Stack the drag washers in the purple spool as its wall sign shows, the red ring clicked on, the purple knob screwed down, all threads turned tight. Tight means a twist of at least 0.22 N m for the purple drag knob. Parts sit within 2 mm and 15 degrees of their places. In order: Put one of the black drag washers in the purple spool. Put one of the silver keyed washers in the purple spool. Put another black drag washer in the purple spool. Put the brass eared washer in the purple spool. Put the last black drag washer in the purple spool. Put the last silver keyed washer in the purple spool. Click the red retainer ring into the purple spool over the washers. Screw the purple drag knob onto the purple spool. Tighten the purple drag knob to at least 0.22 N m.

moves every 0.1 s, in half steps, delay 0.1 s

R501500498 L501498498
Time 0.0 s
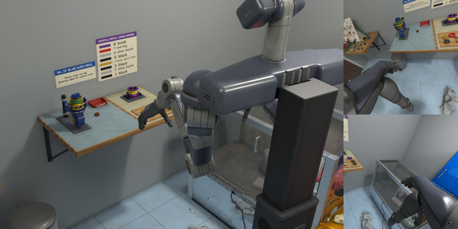C527 R588684620482592534533473591096t515488623i521606624m504606625r487607622l472604602e632697542 L492696608520596521595486472096t515512623i521394624m504394625r487393622l472396602e533695536

L495490496
L489478491
L475456482
L461432476
L453418472
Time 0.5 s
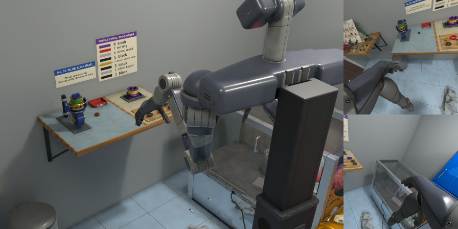C527 R588684620482593534533473591096t515488623i521606624m504606625r487607622l472604602e632697541 L488688605520596521595486472096t515512623i521394624m504394625r487393622l472396602e532693540

L452414470
L458424472
L464438477e481458553
L474454484e502460545
L487472490e509470533
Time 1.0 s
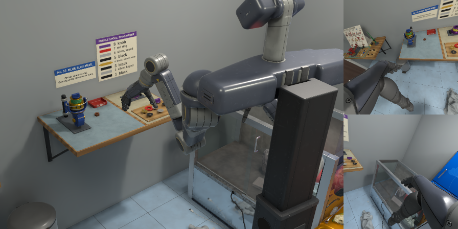C527 R587684620482593534533473591096t515488623i521606624m504606625r487607622l472604602e632697541 L476668598520596521595486472096t515512623i521394624m504394625r487393622l472396602e525682556

L494486493e508484517
hold
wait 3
L501498498
L502498496
hold
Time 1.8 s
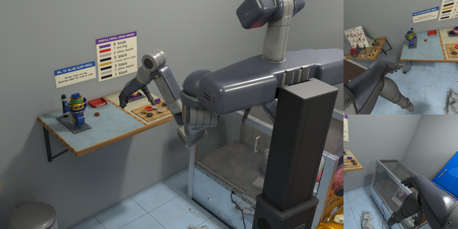C527 R588684620482593534533473591096t515488623i521606624m504606625r487607622l472604602e632697541 L475666597520596520595486472096t515512623i521394624m504394625r487393622l472396602e526678561

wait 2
Rm500498500
Ri498500500m500481499r500489501l500498501
Ri496500500m500456485r500458494l502476507
Ri495500500m502446462r502437467l506446496
Rm502461457r503451448l507440468
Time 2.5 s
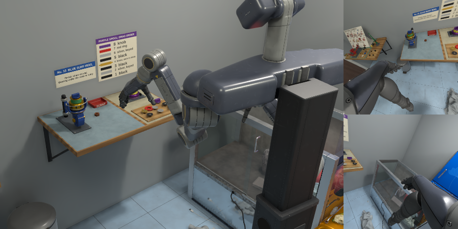C527 R588684620482593534533473591091t515488623i519605624m504582622r487588622l472597606e632697541 L475666597520596520595486472096t515512623i521394624m504394625r487393622l472396602e526678561

Ri498500500m502484470l505463455
Rl501490466
Rm500499494l500500486
Rm500500496r500500498l500502495
Rm500500497r500501496l500501497 B503501501
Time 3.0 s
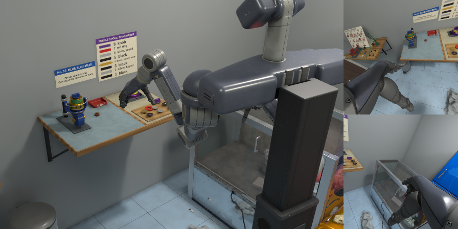C527 R588684620482593534533473591072t515488623i515605624m506544577r490539570l478538563e632697541 L475666597520596520595486472096t515512623i521394624m504394625r487393622l472396602e526678561

B512505503
Rr500500498 B524509506
Rr500500499 B534513510
B542517512
B548519513
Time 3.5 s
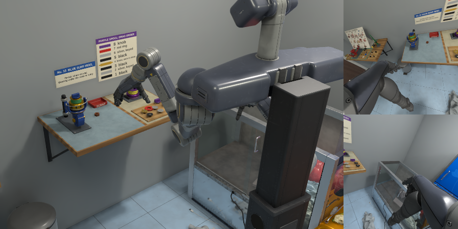C527 R579684626481592534532473591072t515488623i515606624m506544574r490540567l478539560e624697549 L467665601519596521595487473096t515512623i521394624m504394625r487393622l472396602e518678566

B551520514
B551520514
B547519513
B541516512
B532513510
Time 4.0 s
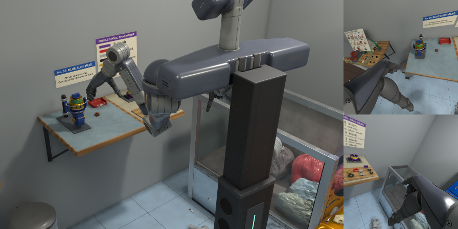C527 R548684645480593532527474593072t515488623i515606624m506544574r490540566l478539560e599697569 L437666614519596522597486478096t515512623i521394624m504394625r487393622l472396602e492678581

B523509506
B511504503
B505501501
B508500501
B517500503
